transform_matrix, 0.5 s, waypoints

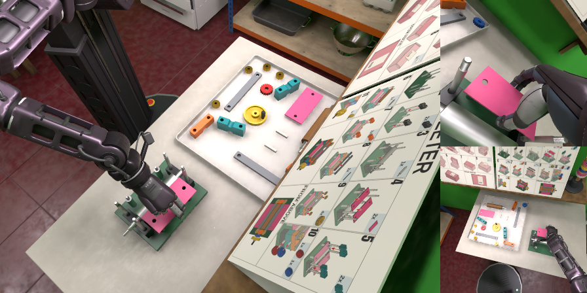R 307 -549 100, 0 0 -100, 86 -52 0, 55, tips 13 6 105, 20 74 106, 6 74 105, -9 35 47, -18 35 43. Base. Camera 489 -757 802, -10 47 -88, 99 13 -4
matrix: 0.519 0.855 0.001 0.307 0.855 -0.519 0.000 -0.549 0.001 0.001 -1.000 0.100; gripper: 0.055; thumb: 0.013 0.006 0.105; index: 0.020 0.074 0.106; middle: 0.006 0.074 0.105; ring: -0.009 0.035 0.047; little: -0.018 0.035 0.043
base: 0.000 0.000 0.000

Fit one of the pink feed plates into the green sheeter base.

matrix: 0.511 0.859 0.001 0.309 0.859 -0.511 -0.004 -0.549 -0.003 0.002 -1.000 0.089; gripper: 0.041; thumb: 0.014 0.023 0.104; index: 0.020 0.065 0.105; middle: 0.005 0.064 0.104
